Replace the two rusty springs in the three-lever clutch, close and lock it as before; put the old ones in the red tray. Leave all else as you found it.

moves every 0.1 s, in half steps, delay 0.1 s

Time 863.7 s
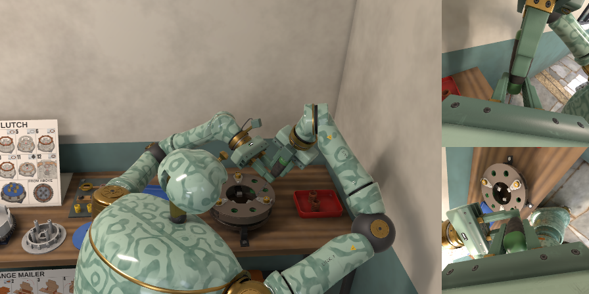C533 R543674486468591528568542440029e585664416 L542681486568542440435499424027e449699540

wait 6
L498498501
hold
hold
L497498499
hold
R499500498500500500526
hold
hold
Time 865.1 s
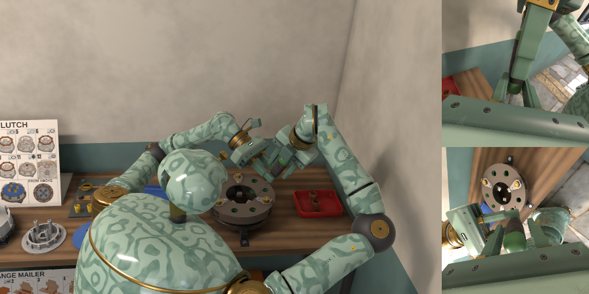C533 R543675486468590528568543440055e585664416 L542681486568542440435499424027e449699540

hold
R501492497500500500528
R511462488
R522432476500500500528 L497500505504502499500
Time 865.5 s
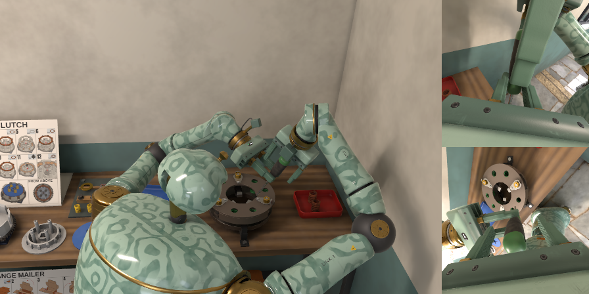C533 R544672486468591528568543440083e585662415 L542681486568542440435499424027e449699540

R526414470 L487510532522514495500
R525418473 L478524562541528491500
R516448484 L474530580553534489500
R504480494 L474532582555536488500
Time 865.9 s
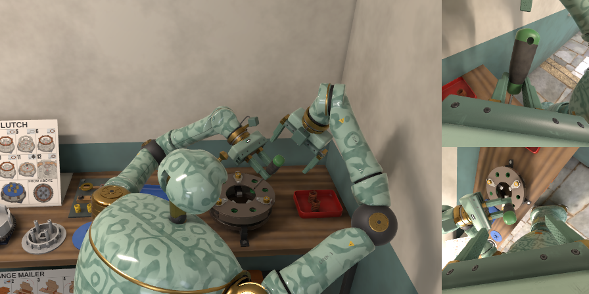C533 R549657481468590529568543440110e582653412 L539684495562551441426516435027e447697540

L476532581557536488500
L475532584555536488500
L475530584554538491500
L474528582552542491500
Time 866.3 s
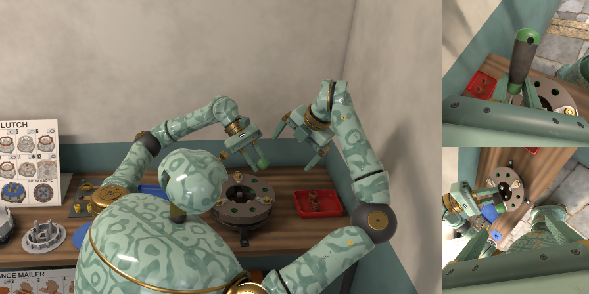C533 R549656481468590528568543440110e581651411 L533692515551570450414544473027e441688542

L474528582548546493500
L472530583543550496500
L472530583540554500500
L472530583540554502500
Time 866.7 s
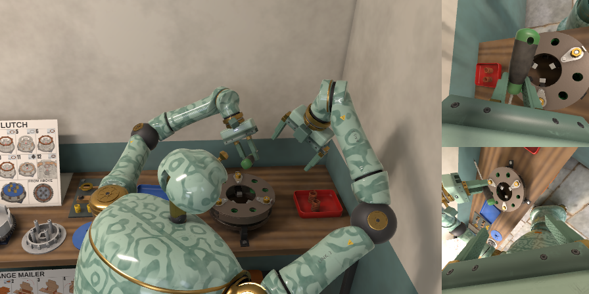C533 R549656481468590528568543440110e581651411 L528697530540581457414549513027e440682542

L474530582542554499500
L474530582542554499500
L475534578542554499500
L477542573540554502500
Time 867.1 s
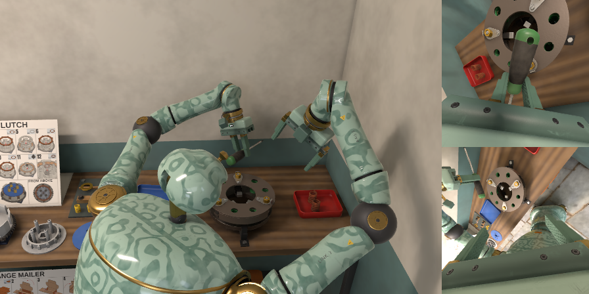C533 R549656481468590528568543440110e581651411 L521705549524593472431537562027e443674540

L480552561535558505500
L481560552530560509500
L482570542527560512500
L484576535526560515500
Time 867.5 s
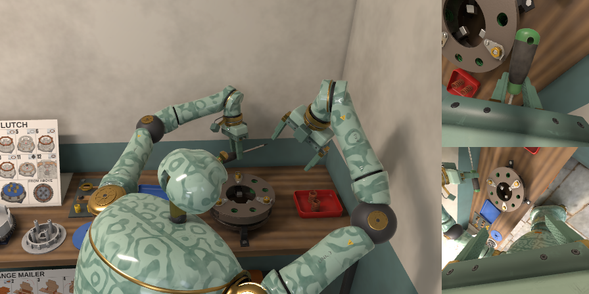C533 R549656481468590528568543440110e581651411 L517716560511598484458519589027e446673539

L485580530524560515500
L486576528521556514500
L492548515515536508500
L497516505507514502500
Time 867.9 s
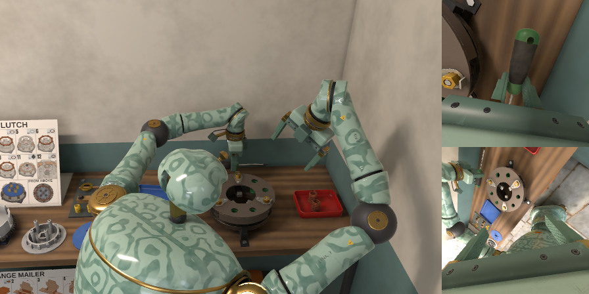C533 R549656481468590528568543440110e581651411 L514732566497600498497501600027e449677539

hold
hold
hold
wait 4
L497522499
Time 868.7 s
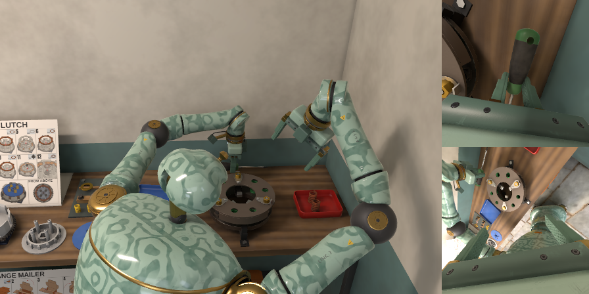C533 R549656481468590528568543440110e581651411 L514733566497600500499500600027e449678539

L497548499501500502500
L496562499
L497556499
L497532499500500500500
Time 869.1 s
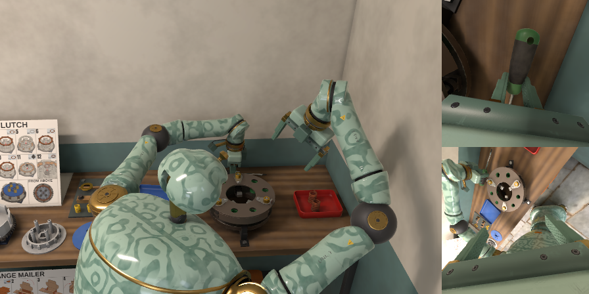C533 R549656481468590528568543440110e581652411 L514743566496600500499500600027e449682540

L497510499
hold
hold
hold
L499502498
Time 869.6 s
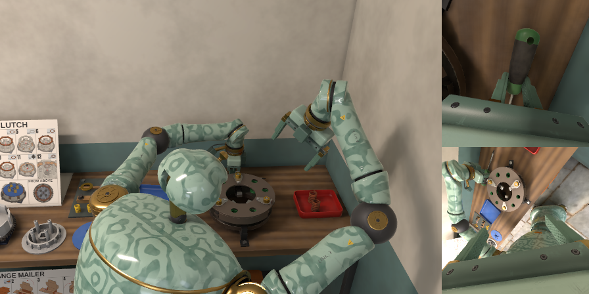C533 R549656481468590528568543440110e581651411 L514746566496600500499500600027e449684540

L499504498
L500506500
L500506500
L499508498
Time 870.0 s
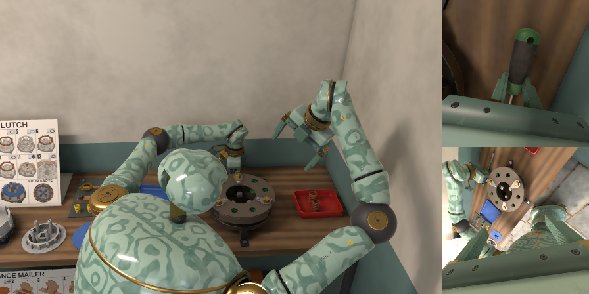C533 R549656481468590528568543440110e581651411 L514747566496600500499500600027e449685540

L499498498
hold
hold
hold
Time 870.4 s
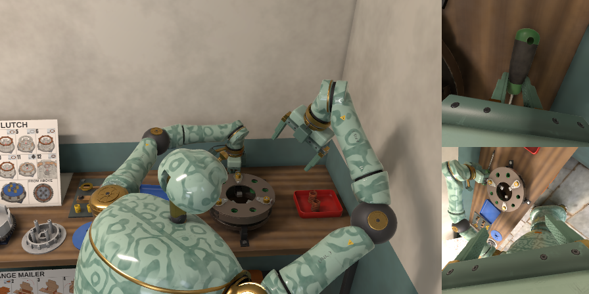C533 R549656481468590528568543440110e581652411 L514747566496600500499500600027e449685540

hold
hold
L499498498500500500518
hold
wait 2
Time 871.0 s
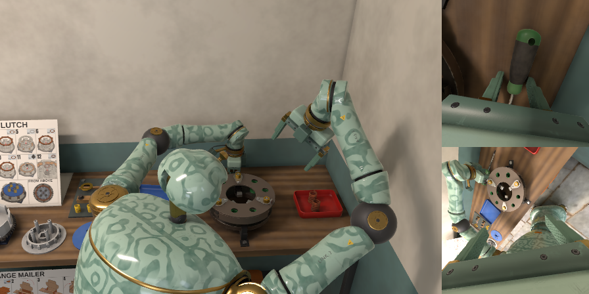C533 R549656481468590528568543440110e581651411 L514747566496600500499500600045e449685540

hold
hold
L498492501
L500456500
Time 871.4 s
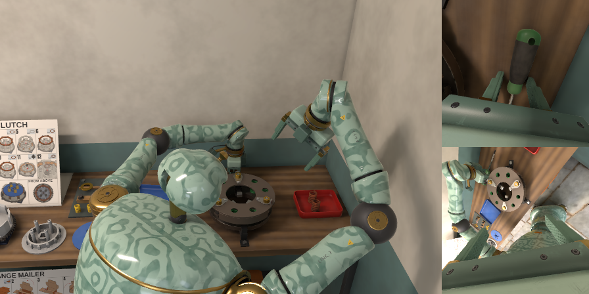C533 R549656481468590528568543440110e581651411 L514747566496600500499500600045e449685540

L502414499
L505390496
L504386494500500500510
L505394482
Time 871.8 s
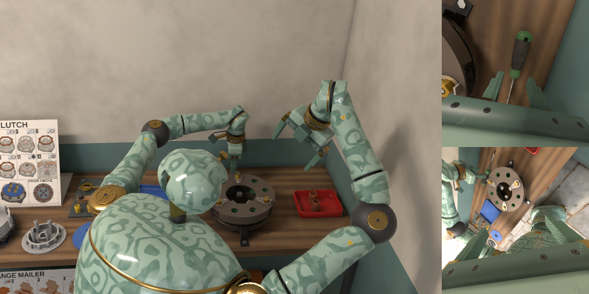C533 R549656481468590528568543440110e581651411 L515730566496600500499500600045e449677539

L503400465500500500531
L504416442
L505432427501500502527
L504444417
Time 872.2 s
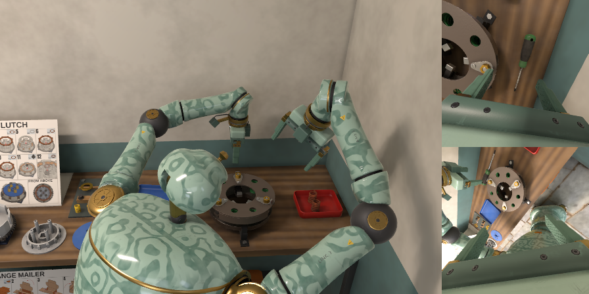C533 R549656481468590528568543440110e581651411 L516710557496600500499499600098e450665536

L504450417498500501500
L501468445
L499488477
hold
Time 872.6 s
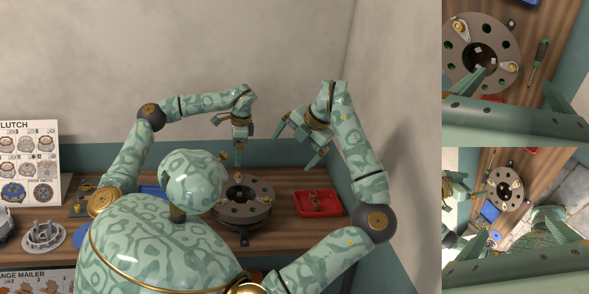C533 R549656480468590528568543440110e581651411 L517702544496600500499500600110e448659533

hold
hold
hold
L458486482
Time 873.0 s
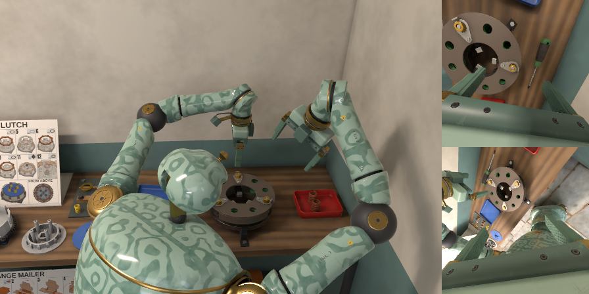C533 R549656481468590528568543440110e581652411 L517702544496600500499500600110e448659533

L419472465
L395464456
L395466454
L397466456
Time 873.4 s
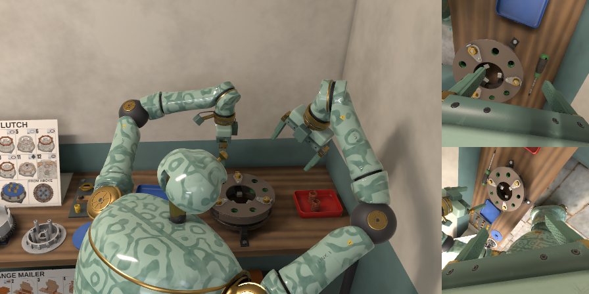C533 R548656481468590528568543440110e581651411 L501697537496600500499500600110e435657535

L397466456
L397466456
L397466456
L397466456
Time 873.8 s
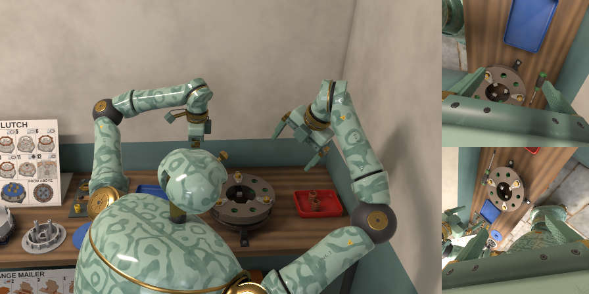C533 R549656481468590528568543440110e581652411 L480690528496600500499500600110e415656534

L404468458
L438480472
L475492487
hold
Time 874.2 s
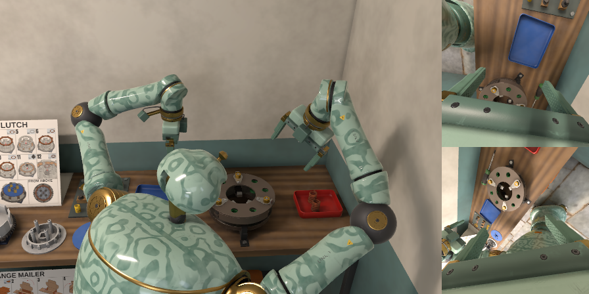C533 R548656481468590528568543440110e581652411 L464685521496600500499500600110e400657529

L500500500
hold
hold
hold
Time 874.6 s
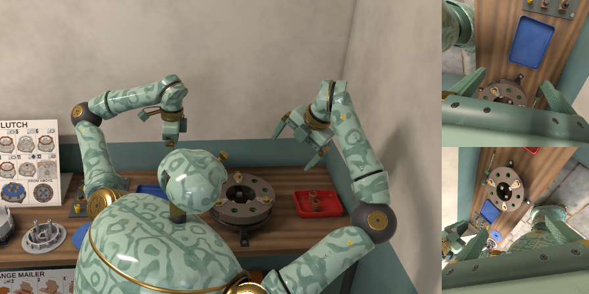C533 R549656481468590528568543440110e581652411 L464685521496600500499500600110e400657529

hold
hold
hold
hold
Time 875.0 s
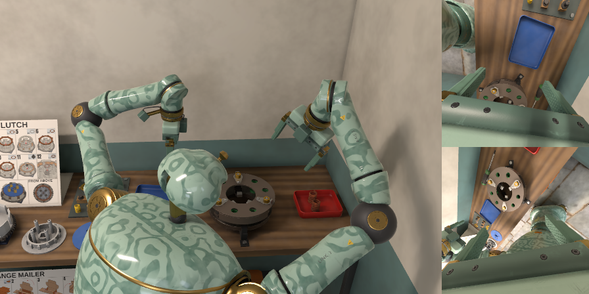C533 R549656481468590528568543440110e581651411 L464685521496600500499500600110e400657529

hold
hold
hold
hold
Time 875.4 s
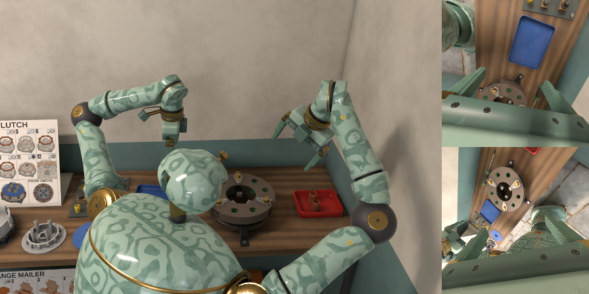C533 R549656481468590528568543440110e581651411 L464685521496600500499500600110e400657529

done
